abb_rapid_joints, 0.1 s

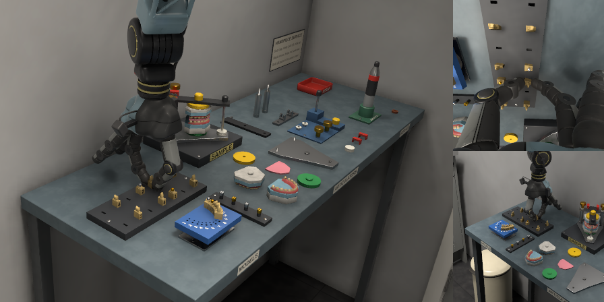R joints -49 85 -27 80 63 31 -29, 659 344 38, 0 0 -100, 96 29 0, 10, tips 0 -19 176, 30 120 161, 0 15 177, -30 119 162. Torso joints 859. Camera -159 841 589, 68 -57 -45, -60 -79 9
MoveAbsJ [-48.8,85.4,-27.1,80.1,62.6,30.6,-29.2], vmax, fine, tool0;
g_MoveTo 10.3;
Set_thumb [0.0,-18.7,175.5];
Set_index [30.3,120.0,161.2];
Set_middle [0.0,14.9,177.4];
Set_ring [-30.3,119.0,162.0];
Set_torso [859.4];

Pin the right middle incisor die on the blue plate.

MoveAbsJ [-48.8,85.3,-27.1,80.2,62.6,30.5,-29.2], vmax, fine, tool0;
g_MoveTo 0.0;
Set_thumb [0.0,-7.1,170.6];
Set_index [30.3,112.0,167.2];
Set_middle [0.0,-1.9,170.0];
Set_ring [-30.3,112.0,167.0];
